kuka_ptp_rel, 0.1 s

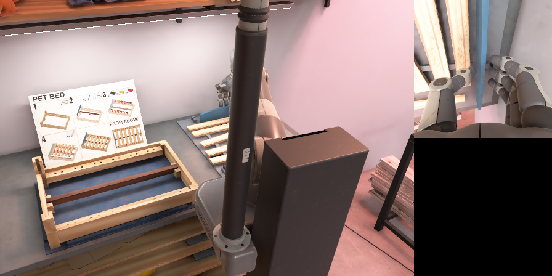R joints 19 78 -3 27 -10 74 -49, 861 -256 81, 25 2 -97, 96 9 25, 27, tips 0 -27 176, 30 24 178, 0 23 178, -30 24 178. Torso joints 838. Base. Camera -590 444 919, 78 -32 -54, -36 -93 3

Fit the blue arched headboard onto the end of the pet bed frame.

PTP_REL {A1 -0.01, A2 0.32, A3 0.05, A4 -0.05, A5 0.07, A6 -0.34, A7 0.12}
GRIP(21.6)
